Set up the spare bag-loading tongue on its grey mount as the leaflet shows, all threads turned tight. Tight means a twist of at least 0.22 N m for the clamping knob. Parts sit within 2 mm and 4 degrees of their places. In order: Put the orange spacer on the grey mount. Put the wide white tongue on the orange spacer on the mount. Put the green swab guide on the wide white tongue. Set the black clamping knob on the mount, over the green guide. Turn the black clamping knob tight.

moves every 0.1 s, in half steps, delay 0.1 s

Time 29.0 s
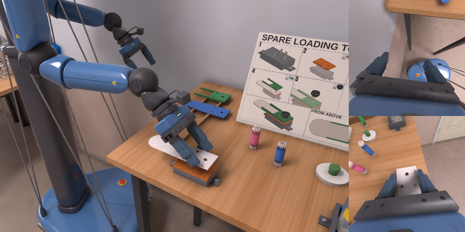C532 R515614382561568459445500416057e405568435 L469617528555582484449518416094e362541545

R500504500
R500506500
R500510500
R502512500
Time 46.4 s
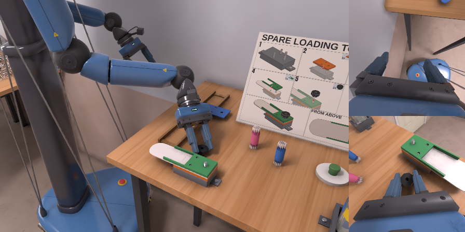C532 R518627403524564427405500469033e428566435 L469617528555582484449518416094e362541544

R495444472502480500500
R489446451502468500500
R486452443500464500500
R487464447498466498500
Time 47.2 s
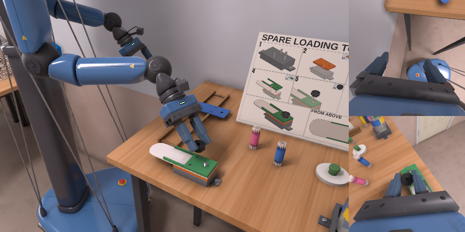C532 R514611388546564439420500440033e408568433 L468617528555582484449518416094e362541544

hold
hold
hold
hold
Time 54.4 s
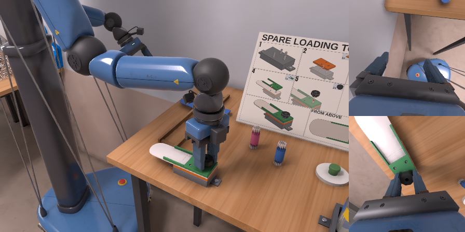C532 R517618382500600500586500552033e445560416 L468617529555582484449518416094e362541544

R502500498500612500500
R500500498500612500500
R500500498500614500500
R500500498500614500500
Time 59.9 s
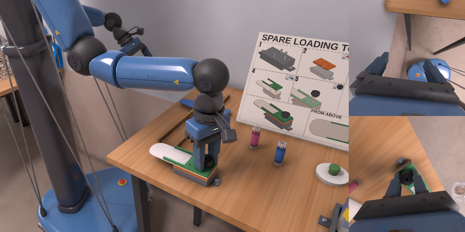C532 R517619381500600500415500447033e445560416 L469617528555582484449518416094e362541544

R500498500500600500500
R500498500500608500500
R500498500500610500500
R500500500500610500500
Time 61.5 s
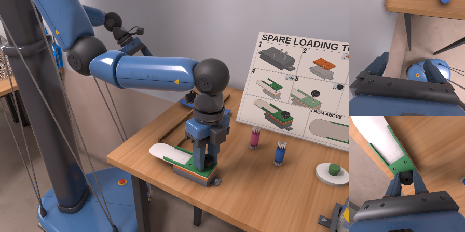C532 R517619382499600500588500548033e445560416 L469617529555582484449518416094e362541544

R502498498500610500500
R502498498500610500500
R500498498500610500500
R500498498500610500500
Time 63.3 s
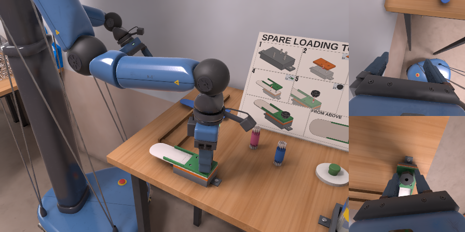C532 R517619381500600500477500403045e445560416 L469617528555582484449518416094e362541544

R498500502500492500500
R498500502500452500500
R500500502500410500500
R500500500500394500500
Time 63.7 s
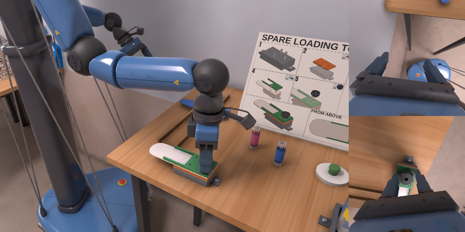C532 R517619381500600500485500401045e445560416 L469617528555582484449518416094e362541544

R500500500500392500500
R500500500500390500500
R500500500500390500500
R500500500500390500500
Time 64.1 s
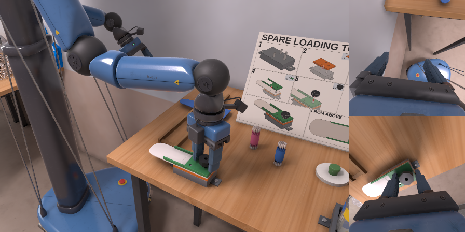C532 R517619381500600500561500421045e445560416 L469617528555582484449518416094e362541544

R500498500500390500500
R500498500500390500500
R500500500500390500500
R500500500500390500500
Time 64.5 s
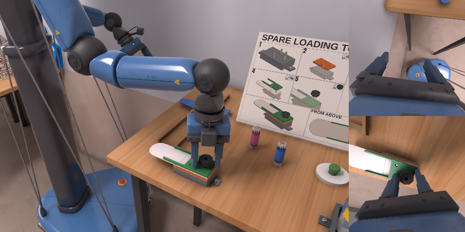C532 R517619381500600500600500504045e445560416 L469617528555582484449518416094e362541544

R500500500500390500500
R500500500500390500500
R498500500500392500500
R498500500500390500500
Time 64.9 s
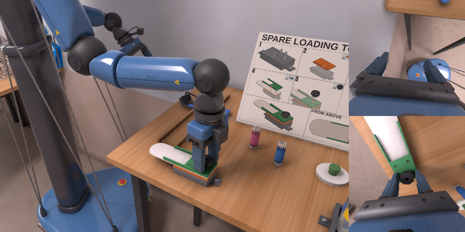C532 R517619381500600500563500578045e445560416 L469617528555582484449518416094e362541544

R500498500500390500500
R500500500500390500500
R500500500500390500500
R500500500500390500500
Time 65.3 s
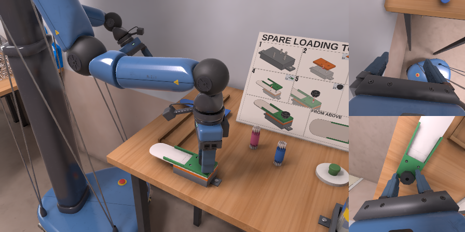C532 R517619381500600500484500599045e445560416 L469617528555582484449518416094e362541544

R500498500500390500500
R500498500500392500500
R500500500500390500500
R500500500500390500500
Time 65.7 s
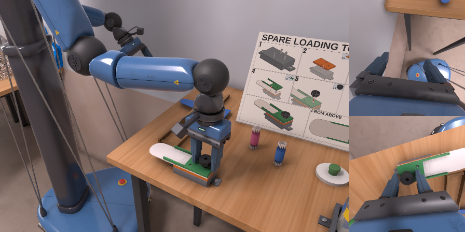C532 R517619381500600500416500554045e445560416 L469617528555582484449518416094e362541544

R500500500500390500500
R500500500500390500500
R500498500500398500483
R500498500500438500500
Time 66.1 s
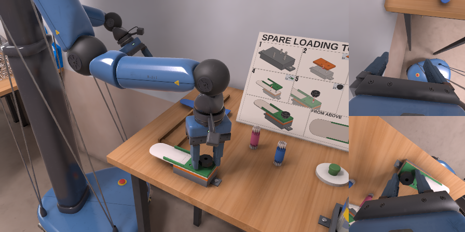C532 R517619381500600500404500472045e445560416 L469617528555582484449518416094e362541544

R500500500500478498500
hold
R500500500500508500500
R500500500500548500500
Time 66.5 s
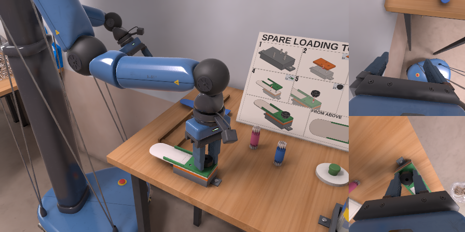C532 R517619381500600500416500446033e445560416 L469617528555582484449518416094e362541544

R500500500500590500493
R500500500500608500500
R500500500500610500504
R500500500500610500500
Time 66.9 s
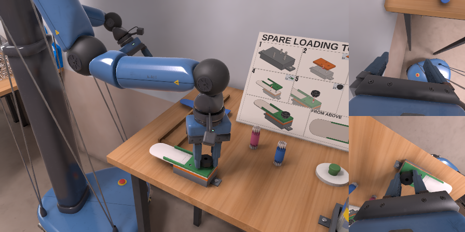C532 R517619381500600500401500490033e445560416 L469617528555582484449518416094e362541544

R500500500500610500500
R502500500500610500500
R502500500500610500500
R502500500500610500500
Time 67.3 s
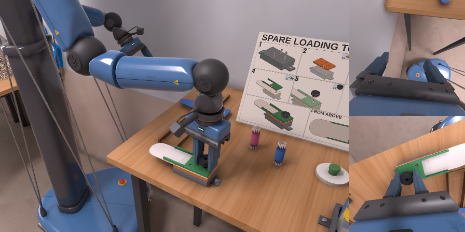C532 R517619381500600500434500575033e445560416 L468617528555582484449518416094e362541544

R502500500500610500500
R502500500500610500500
R502500500500610500500
R502500498500610500500
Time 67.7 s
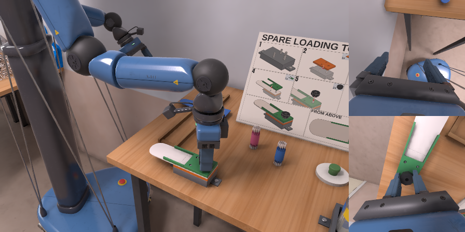C532 R517619382500600500513500599033e445560416 L468617528555582484449518416094e362541544

R502500498500610500500
R502500498500610500500
R502500498500610500500
R502500498500610500500
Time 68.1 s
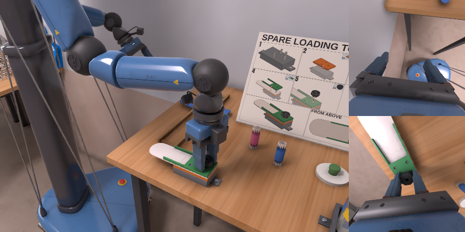C532 R517619382500600500576500565033e445560416 L468617529555582484449518416094e362541544

R502500498500610500500
R502500498500610500500
R500500498500610500500
R500500498500610500500
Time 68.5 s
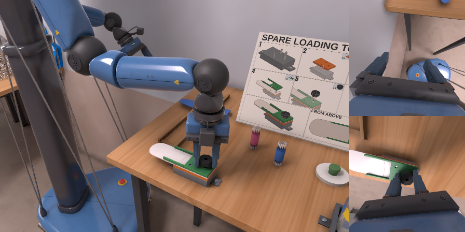C532 R517619382500600500597500476033e445560416 L469617529555582484449518416094e362541544

R500500498500610500500
R500500498500610500500
R500500498500610500500
R500500498500610500500
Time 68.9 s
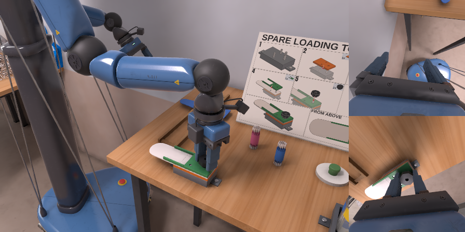C532 R517619382500600500546500411033e445560416 L469617528555582484449518416094e362541544

R500500498500602500500
R498500498500564500500
hold
hold
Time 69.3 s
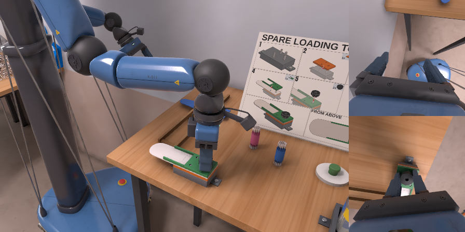C532 R517619382500600500479500402033e445560416 L469617528555582484449518416094e362541544

hold
R498500500500500500512
hold
hold
hold
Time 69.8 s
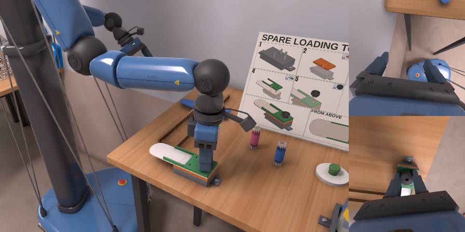C532 R517619381500600500477500403040e445560416 L469617528555582484449518416094e362541544

hold
hold
R502500500500474500500
R502500500500430500500
R500498500500400500500
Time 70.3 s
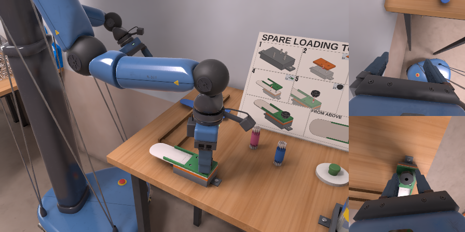C532 R517619381500600500485500401045e445560416 L469617528555582484449518416094e362541544

R500498500500390500500
R500500500500390500500
R500500500500390500500
R500500500500390500500
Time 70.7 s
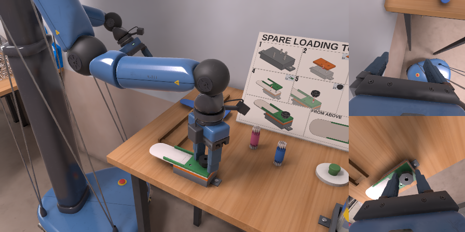C532 R517619381500600500552500415045e445560416 L469617528555582484449518416094e362541544

R500500500500390500500
R500500500500390500500
R500498500500390500500
R498498500500390500500
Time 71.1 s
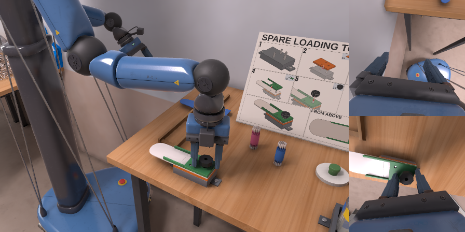C532 R517619381500600500600500493045e445560416 L469617528555582484449518416094e362541544

R498500500500390500500
R500500500500390502500
R500500500500390502500
R500500500500390500500
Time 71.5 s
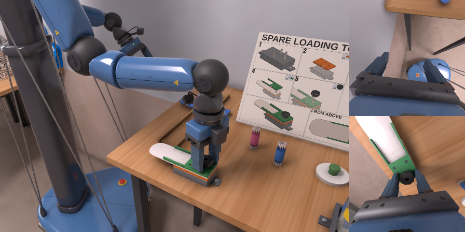C532 R517619381500600500571500570045e445560416 L469617528555582484449518416094e362541544

R500500500500390500500
R500498500500390500500
R500498500500392500500
R500500500500392500500
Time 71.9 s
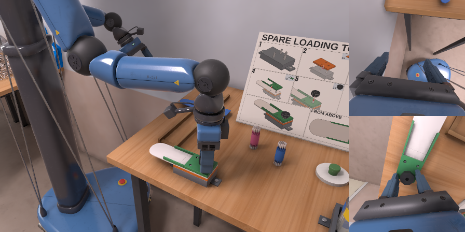C532 R517619381500600500494500600045e445560416 L469617528555582484449518416094e362541544

R500500500500390500500
R500500500500390500500
R500500500500390500500
R500500500500390500500
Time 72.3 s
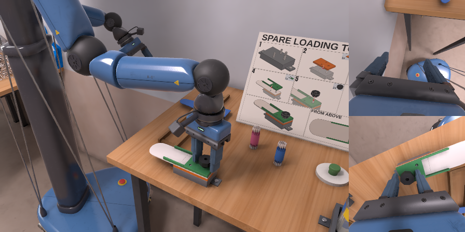C532 R517619381500600500422500562045e445560416 L469617528555582484449518416094e362541544

R500498500500390500500
R500498500500390500500
R500500500500390500500
R500500500500416500483
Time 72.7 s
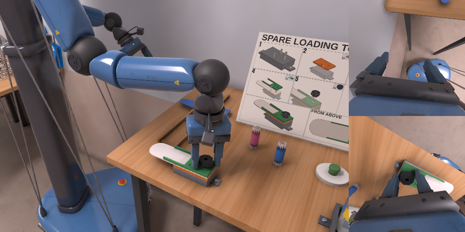C532 R517619381500600500402500483045e445560416 L469617528555582484449518416094e362541544

R500500500500460500500
hold
hold
hold
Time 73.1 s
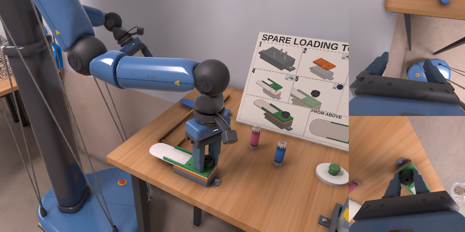C532 R517619381500600500416500446033e445560416 L469617528555582484449518416094e362541544

hold
R500498500500526500493
R500498500500570500500
R500498500500600500504
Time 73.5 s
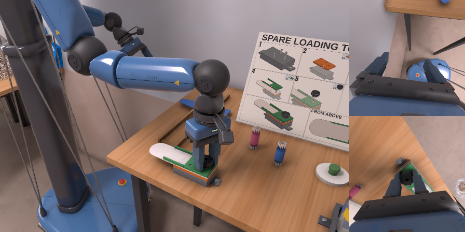C532 R517619381500600500408500460033e445560416 L469617528555582484449518416094e362541544

R500498500500610500500
R500498500500610500500
R500498500500610500500
R500498500500610500500
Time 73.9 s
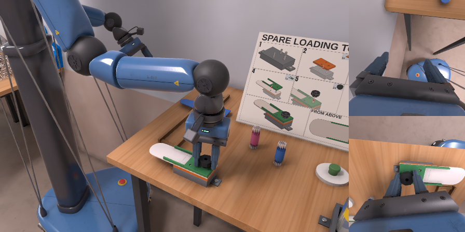C532 R517619381500600500409500541033e445560416 L469617528555582484449518416094e362541544

R502498500500610500500
R502498500500610500500
R502498500500610500500
R502498500500610500500
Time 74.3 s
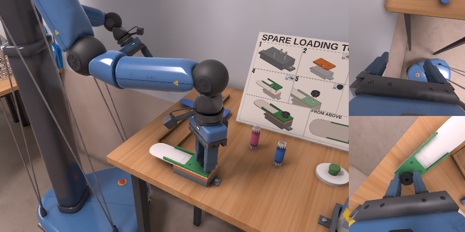C532 R517619381500600500471500596033e445560416 L468617528555582484449518416094e362541544

R502498500500610500500
R502498500500610500500
R502498498500610500500
R502498498500610500500
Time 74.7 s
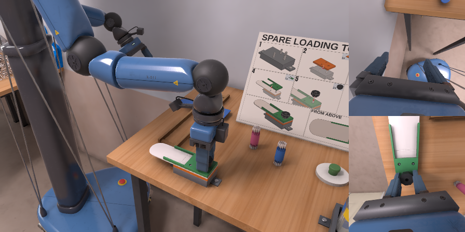C532 R517619382500600500543500590033e444560416 L469617528555582484449518416094e362541544

R502498498500610500500
R502498498500610500500
R502498498500610500500
R502498498500610500500
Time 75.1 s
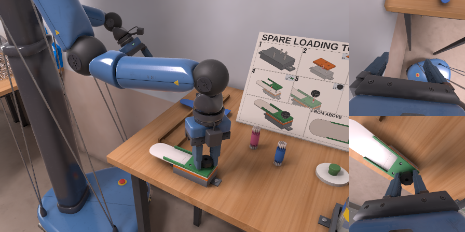C532 R517619382500600500596500528033e445560416 L469617529555582484449518416094e362541544

R502498498500610500500
R500498498500610500500
R500498498500610500500
R500498498500610500500
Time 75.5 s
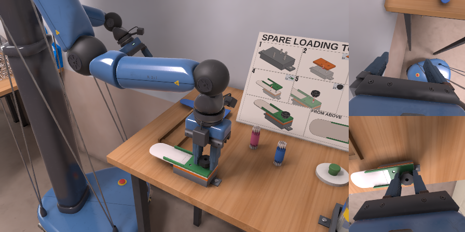C532 R517619382500600500579500438033e445560416 L469617528555582484449518416094e362541544

R500498498500610500500
R500498498500610500500
R500498498500610500500
R498498498500586500500
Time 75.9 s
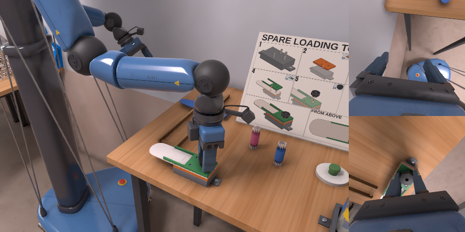C532 R517619382500600500506500400033e445560416 L469617528555582484449518416094e362541544

R498498498500540500500
hold
hold
R498498500500500500512
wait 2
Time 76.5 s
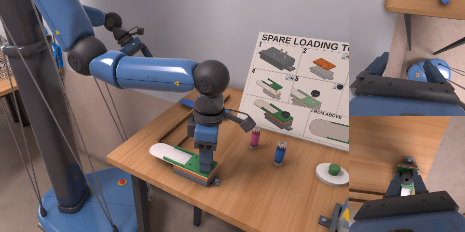C532 R517619382500600500478500403033e445560416 L469617528555582484449518416094e362541544

hold
hold
R500500500
R500500500500492500500
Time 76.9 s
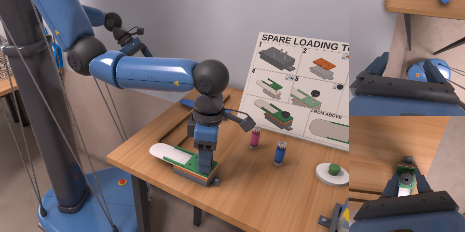C532 R517619381500600500478500403045e445560416 L469617528555582484449518416094e362541544

R500500500500452500500
R500500500500410500500
R500500500500392500500
R500500500500390500500
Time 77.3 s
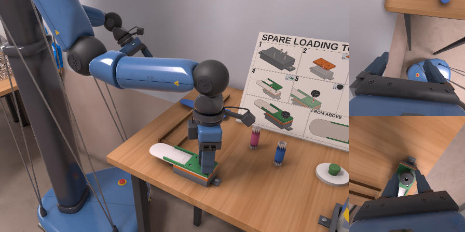C532 R517619381500600500514500401045e445560416 L469617528555582484449518416094e362541544

R500500500500390500500
R500498500500388500500
R500498500500388500500
R500500500500390500500
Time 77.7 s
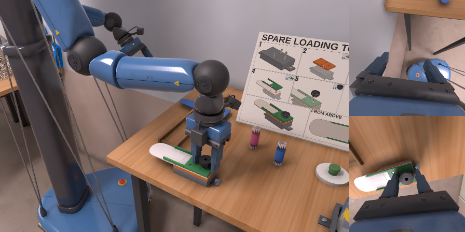C532 R517619381500600500584500445045e445560416 L469617528555582484449518416094e362541544

R500500500500388500500
R500500500500388500500
R500500500500390500500
R500500500500388500500
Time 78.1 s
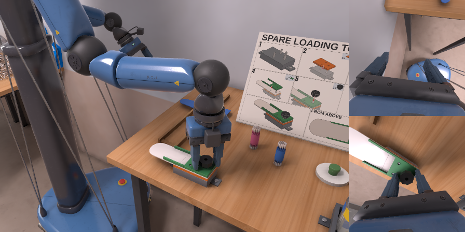C532 R517619381500600500596500527045e445560416 L469617528555582484449518416094e362541544

R500500500500388500500
R500498500500390500500
R498498500500390500500
R498500500500388500500
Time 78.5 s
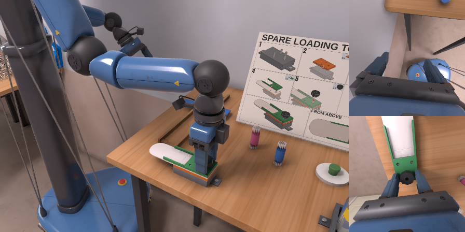C532 R517619381500600500543500591045e445560416 L469617528555582484449518416094e362541544

R500500500500388500500
R500500500500390500500
R500500500500388500500
R500500500500388500500
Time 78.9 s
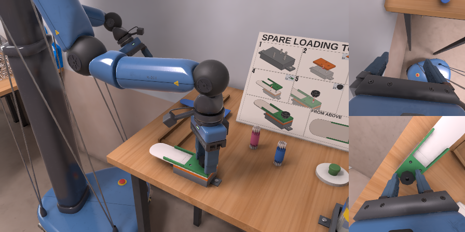C532 R517619381500600500459500591045e445560416 L469617528555582484449518416094e362541544

R500498500500388500500
R500498500500398500483
R500500500500438500500
R500500500500478500500
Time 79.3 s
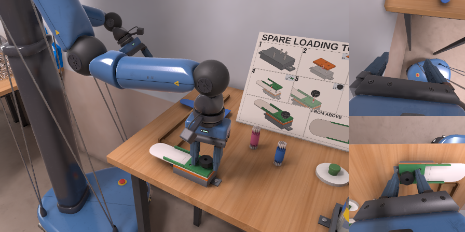C532 R517619381500600500405500531045e445560416 L469617528555582484449518416094e362541544

hold
hold
hold
R500498500500508500493
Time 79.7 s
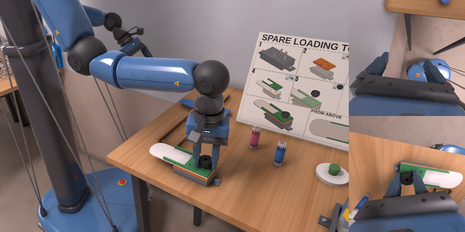C532 R517619381500600500402500522033e445560416 L469617528555582484449518416094e362541544

R500498500500546500500
R500498500500588500504
R502498500500606500500
R502498500498608500500
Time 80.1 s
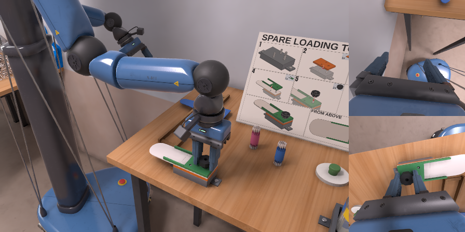C532 R517619381500600501422499563033e445560416 L469617528555582484449518416094e362541544

R502498500498608500500
R502498500500608500500
R502498500500610500500
R502498500500610500500
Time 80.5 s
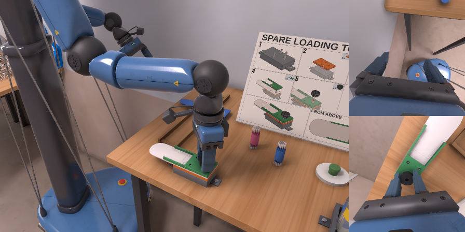C532 R517620382500600500494500600033e445560416 L469617528555582484449518416094e362541544

R502498498500608500500
R502498498500608500500
R502498498500608500500
R502498498500608500500
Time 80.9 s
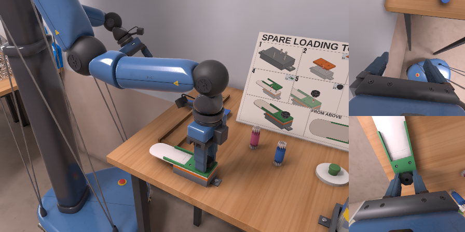C532 R517620382500600500570500571033e445560416 L469617529555582484449518416094e362541544

R502498498500598500500
R502498498500580500500
R502498498500548500500
R502498498500518500500
